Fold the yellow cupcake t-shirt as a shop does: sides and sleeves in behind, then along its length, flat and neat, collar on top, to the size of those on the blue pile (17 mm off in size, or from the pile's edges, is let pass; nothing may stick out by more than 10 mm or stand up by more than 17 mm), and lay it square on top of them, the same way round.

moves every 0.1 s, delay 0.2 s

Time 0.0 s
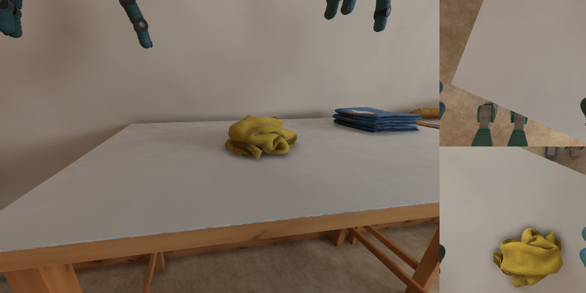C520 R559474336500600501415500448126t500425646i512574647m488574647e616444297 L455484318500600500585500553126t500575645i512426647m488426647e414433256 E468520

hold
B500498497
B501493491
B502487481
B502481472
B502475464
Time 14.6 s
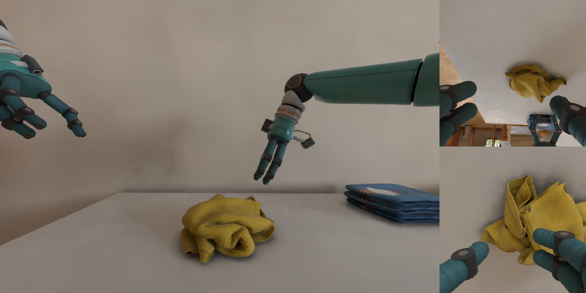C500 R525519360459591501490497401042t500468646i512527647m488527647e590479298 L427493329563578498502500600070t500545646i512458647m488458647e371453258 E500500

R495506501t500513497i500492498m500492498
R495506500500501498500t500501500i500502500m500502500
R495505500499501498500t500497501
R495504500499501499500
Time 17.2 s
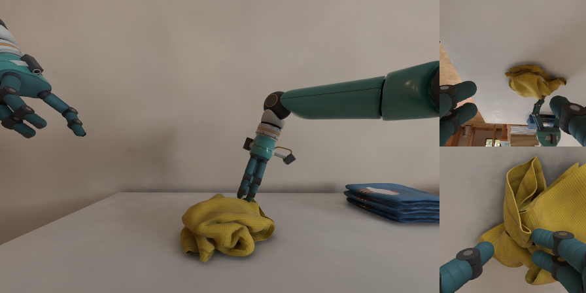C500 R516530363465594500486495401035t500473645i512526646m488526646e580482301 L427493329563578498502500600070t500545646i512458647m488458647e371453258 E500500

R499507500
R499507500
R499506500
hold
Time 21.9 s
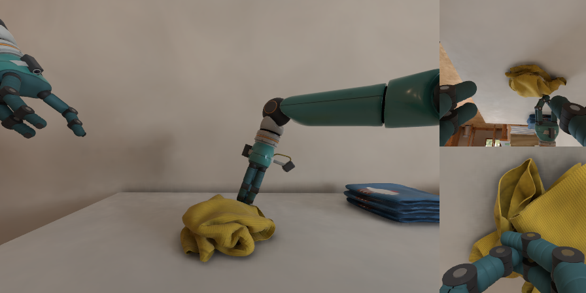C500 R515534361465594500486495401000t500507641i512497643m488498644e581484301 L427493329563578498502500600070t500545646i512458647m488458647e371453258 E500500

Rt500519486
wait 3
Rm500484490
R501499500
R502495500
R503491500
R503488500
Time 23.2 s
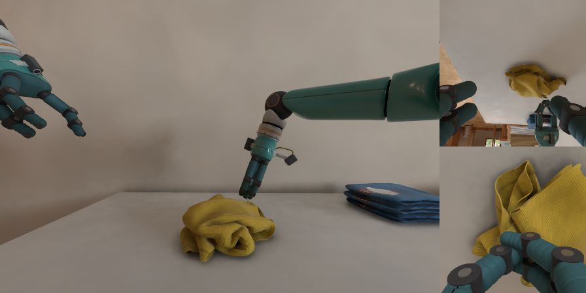C500 R517529361465594500485495401000t500508641i512497643m488497644e582482301 L427493329563578498502500600070t500545646i512458647m488458647e371453258 E500500

R503492500t500486504i500507503m500507503
R501496500
Rt500488504i500507503
Rt500511492i500489493m500489493
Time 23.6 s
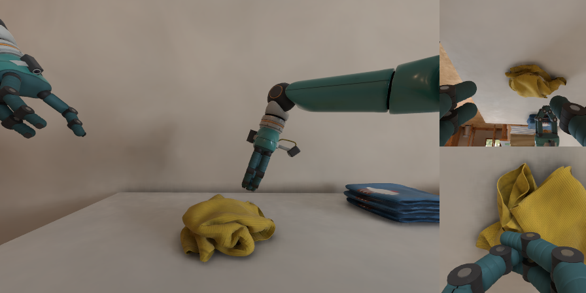C500 R518525361465594500485495401000t500507641i512497644m488498644e583480301 L427493329563578498502500600070t500545646i512458647m488458647e371453258 E500500

Rt500506495i500494496m500494496
Rt500469506i500508503m500508503
Rt500457504i500509504
Rt500462504i500509504m500509504
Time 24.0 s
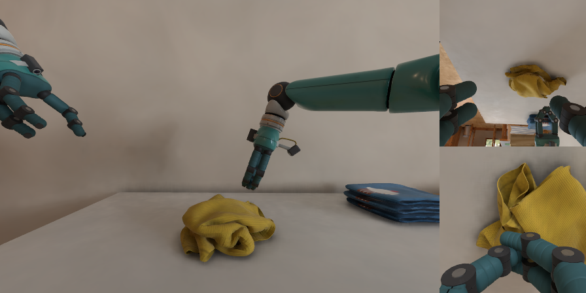C500 R518525361465594500485495401000t500506641i512496643m488497643e583480301 L427493329563578498502500600070t500545646i512458647m488458647e371453258 E500500

R499500500m500510505
Rt500480503i500509504
Rt500504498i500496498m500495498
Rt500501500i500502501m500502501
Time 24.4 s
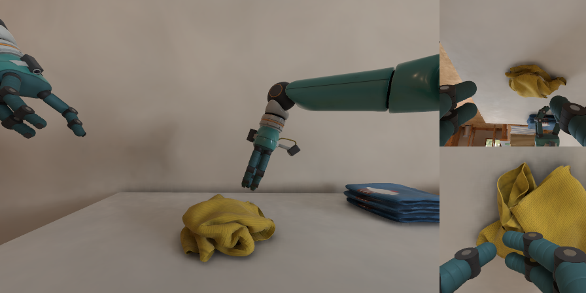C500 R518525361465594500485495401014t500471644i512501645m488502645e583480301 L427493329563578498502500600070t500545646i512458647m488458647e371453258 E500500

Rt500502501
Rt500501502
hold
Rt500504500
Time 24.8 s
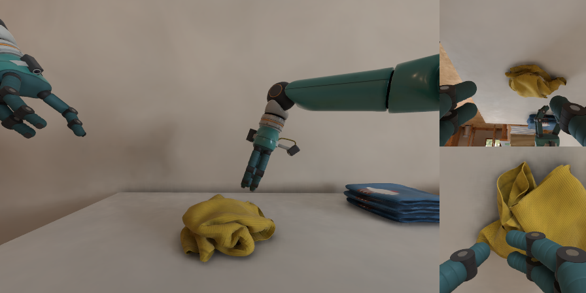C500 R518525361465594500485495401017t500469644i512503646m488503646e583480301 L427493329563578498502500600070t500545646i512458647m488458647e371453258 E500500

Rt500504500
Rt500505500i500499500m500499500
Rt500505500
Rt500505500
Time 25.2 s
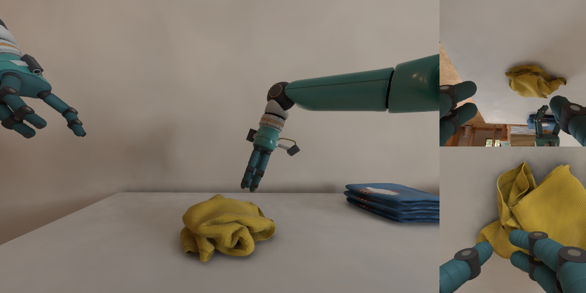C500 R518525361465594500485495401015t500473645i512505646m488505647e583480301 L427493329563578498502500600070t500545646i512458647m488458647e371453258 E500500

Rt500505500
Rt500505500
Rt500505500
Rt500505500
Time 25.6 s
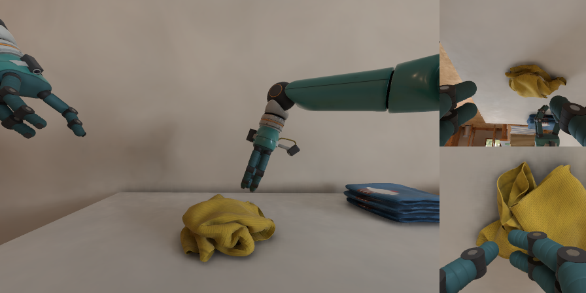C500 R518525361465594500485495401008t500479645i512504646m488504647e583480301 L427493329563578498502500600070t500545646i512458647m488458647e371453258 E500500

Rt500505500
Rt500505500
Rt500505500
Rt500505500
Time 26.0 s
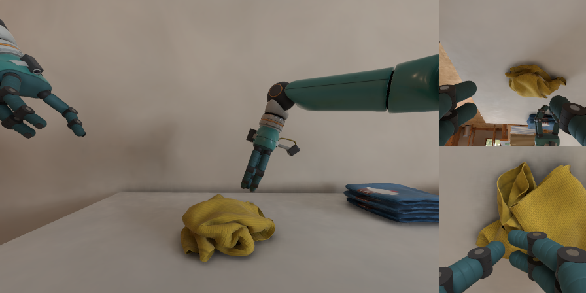C500 R518525361465594500485495401002t500485645i512504646m488504647e583480301 L427493329563578498502500600070t500545646i512458647m488458647e371453258 E500500

Rt500505500
Rt500505500
Rt500498500i500507500m500507500
R500501501t500488500i500515500m500515500
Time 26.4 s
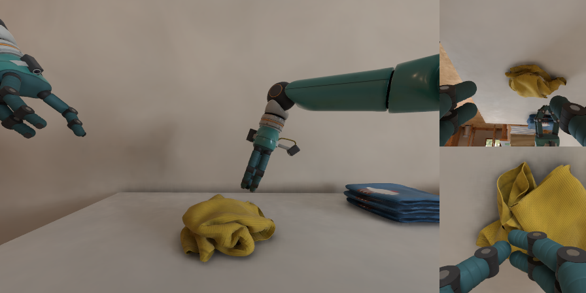C500 R518525361465594500485495401000t500491645i512504646m488504647e583480301 L427493329563578498502500600070t500545646i512458647m488458647e371453258 E500500

Rt500479500i500523500m500523500
R500502502t500480500i500521500m500521500
R501502503
R501503504i500507500
